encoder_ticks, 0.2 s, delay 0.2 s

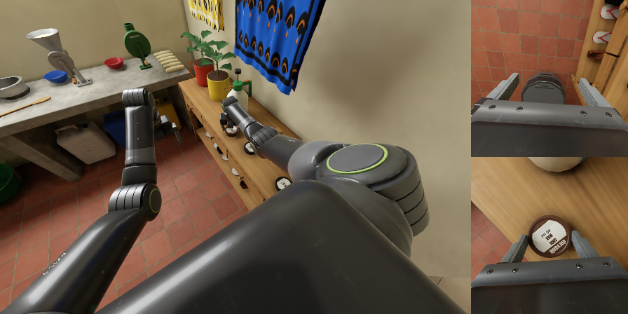R joints 46 19 40 10 -74 32, 690 -375 36, 20 -14 -97, -57 -82 0, 80. L joints 56 -17 61 -4 -115 24, 607 -16 198, 0 0 -100, 0 -100 0, 110. Torso joints 687. Camera 118 -40 688, 49 -31 -82, -53 -85 0
2570,2261,2499,2160,1204,2411,80,2688,1858,2745,1999,741,2318,110,687

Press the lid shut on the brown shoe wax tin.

2571,2262,2493,2160,1208,2410,71,2687,1858,2747,1999,739,2317,110,687
